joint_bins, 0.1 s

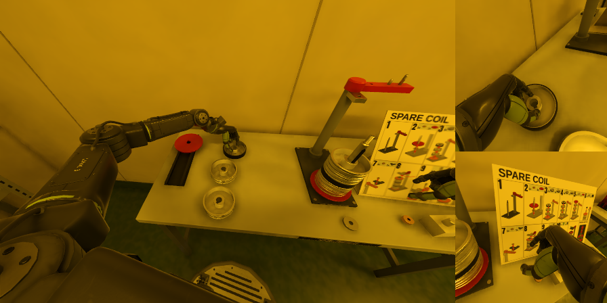R joints 64 92 -66 115 64 -46 68, 477 -422 134, 27 31 -91, 88 -47 10, 29, tips 15 16 124, 15 77 126, 6 43 74, -10 41 66, -22 40 59. L joints 76 41 -87 73 104 -41 6, 600 147 22, -17 -40 -90, -92 39 1, 17, tips 15 -24 124, 16 -68 125, 6 -44 70, -10 -40 62, -21 -39 56. Torso joints 283. Base. Head 17 45. Camera 99 23 514, 67 21 -71, 30 -95 0

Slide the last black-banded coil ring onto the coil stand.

128 128 128 128 128 128 128 76 128 128 128 128 128 128 128 128 128 128 128 128 128 128 128 128 128 128 128 128 128 128 6 128 128 128 128 128 128 128 128 126 128 127 126 128 128 127 128 128 128 128 128 128
